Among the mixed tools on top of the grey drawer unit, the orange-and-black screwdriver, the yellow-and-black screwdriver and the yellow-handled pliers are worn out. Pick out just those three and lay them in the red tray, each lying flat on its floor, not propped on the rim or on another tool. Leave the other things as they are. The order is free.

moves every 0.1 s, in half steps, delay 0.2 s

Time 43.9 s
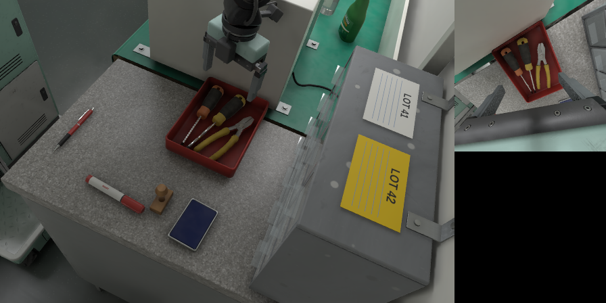C555 R520633384500600500578500437110e443539375

hold
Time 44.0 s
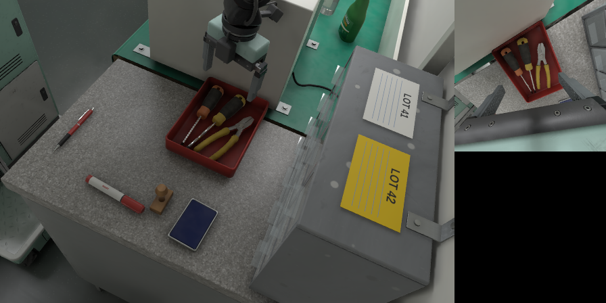C555 R520633384500600500578500437110e443539375

done
